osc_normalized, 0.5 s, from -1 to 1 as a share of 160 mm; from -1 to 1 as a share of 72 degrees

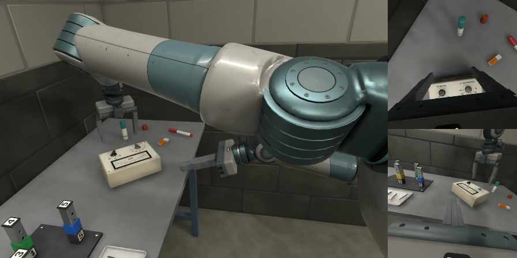R 388 488 117, -4 95 -31, 100 4 0, 0. L 573 799 112, 20 16 -97, 66 -75 1, 120. Camera -230 322 567, 88 18 -45, 19 -98 -4

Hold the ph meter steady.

[0.000, 0.056, -0.001, 0.000, 0.000, 0.000, 1.00, -0.040, -0.043, -0.296, 0.008, 0.004, 0.000, -0.87]
